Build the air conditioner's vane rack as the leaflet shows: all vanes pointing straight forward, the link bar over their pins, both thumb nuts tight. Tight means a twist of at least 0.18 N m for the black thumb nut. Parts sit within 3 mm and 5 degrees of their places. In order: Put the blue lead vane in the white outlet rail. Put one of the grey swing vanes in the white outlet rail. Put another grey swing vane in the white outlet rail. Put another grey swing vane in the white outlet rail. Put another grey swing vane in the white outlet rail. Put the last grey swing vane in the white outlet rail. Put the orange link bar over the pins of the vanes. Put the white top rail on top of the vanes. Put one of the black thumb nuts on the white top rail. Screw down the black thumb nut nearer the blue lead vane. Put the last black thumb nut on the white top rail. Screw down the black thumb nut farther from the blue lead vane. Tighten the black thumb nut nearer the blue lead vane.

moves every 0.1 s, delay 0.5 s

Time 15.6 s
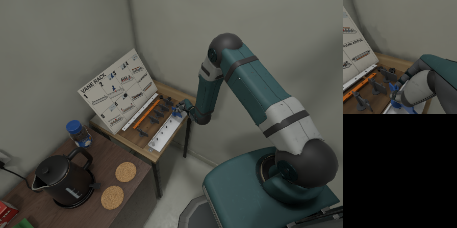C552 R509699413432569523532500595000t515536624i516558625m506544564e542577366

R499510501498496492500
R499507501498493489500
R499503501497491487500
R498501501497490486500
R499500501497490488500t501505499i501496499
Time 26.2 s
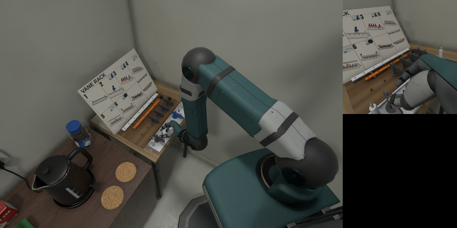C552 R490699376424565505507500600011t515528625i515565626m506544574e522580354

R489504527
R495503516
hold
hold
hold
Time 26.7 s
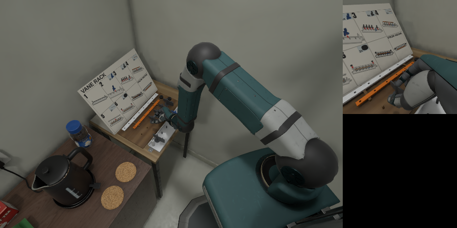C552 R479699398427568507509500600011t515528625i515565626m506544574e525578356

R501507500
R501514500t500506500i501493500
R501516500
R501514500t500506500i501493500
R501508500t500506500i501493500
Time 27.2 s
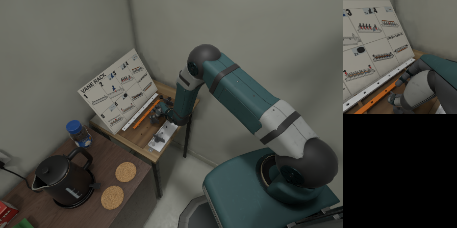C552 R476700406428569507510500599011t515528625i515565626m506544574e526580357

Rt500503500i500496500
Rt500504498i500494497m500500499
Rt500507497i501492496m500500497
R500499500
R500492500m500500497
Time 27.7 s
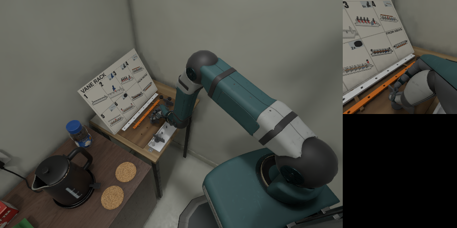C552 R477706406428569508510500599003t515534625i516559626m506544574e525586358

R501485499m500500497
R505483492m500500497
R510483484
R516490476m500500497
R519497471500499500500
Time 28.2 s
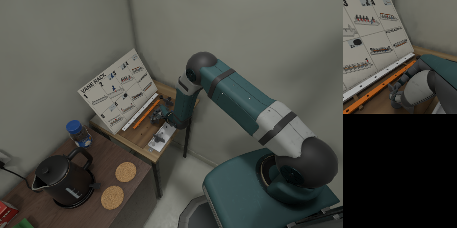C552 R477707406428569508510500599001t515535624i516557625m506544572e525587358

R520500469
R520500469m500500498
R516500474500499500500
R511500481
R506501489
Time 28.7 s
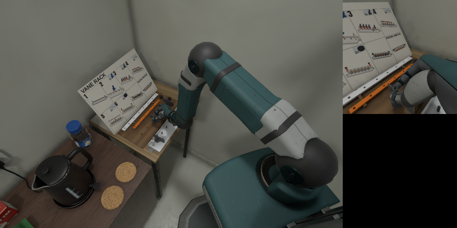C552 R481699399428569507510500599001t515535624i516557625m506544568e526578357

hold
hold
hold
R499504500497501499500
R498508501495501499500
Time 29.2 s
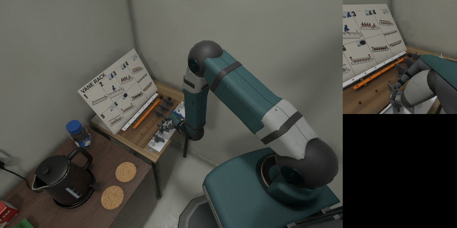C552 R491699385429570507509500600001t515535624i516557625m506544565e526577356

R498509501
R500510500
R501510500
R500509501t501505499i501495499
R500506500t500502500i500498500
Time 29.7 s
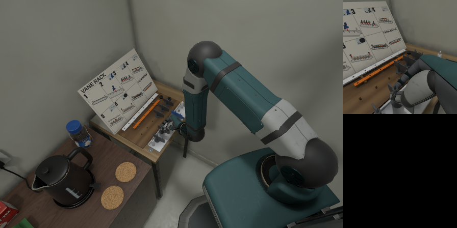C552 R491700384429570505510502600001t515535624i516557625m506544565e525577356

Rt500499500i500501500
Rt500497500i500503500
Rt500495499i500505499
Rt500494500i499507500m500499503
Rt500497500i499505500m500498504
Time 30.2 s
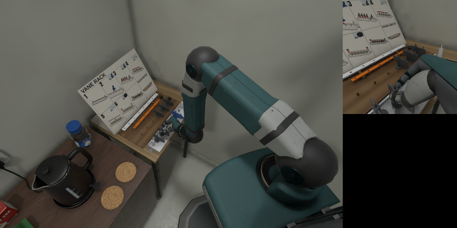C552 R491706384429570504510504599001t515535624i516557626m506544565e525581357

Rm500500507
hold
hold
Rm500500502
Rm500500502
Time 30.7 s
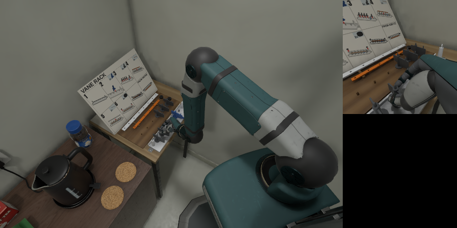C552 R491706384429570504510504599010t515529624i516564625m506543567e525582357

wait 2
R501488500
R500477503
R497478516500501500500
R493485530501503500500
R491492539501503500500
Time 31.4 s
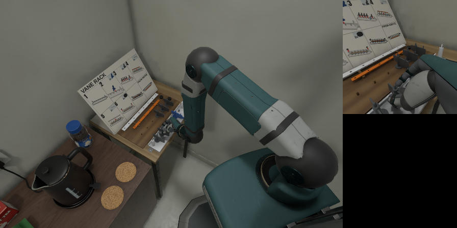C552 R491706384429570504510504599011t515529624i516565626m507543574e525582357

R490497543501503500500
R491500544502503500500
R492501542502503500500
R494506535
R496509526501502500500
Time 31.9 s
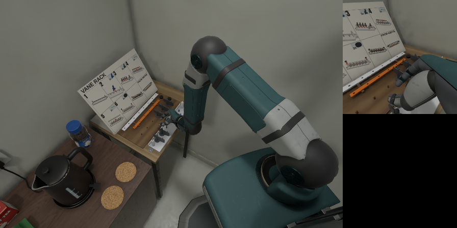C552 R489697393429570507513503599011t515529624i516565626m507544574e527574356

R499507514
hold
hold
hold
R501507501
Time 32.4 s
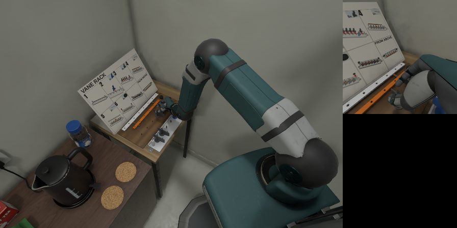C552 R484699414430570512517501599011t515529624i516565626m507544574e531578360

R501514500t500505500i500495500
R501515500
R501514500t500505500i500494500
R500508500501500501500t500504500i501494500
Rt500504500i501494500
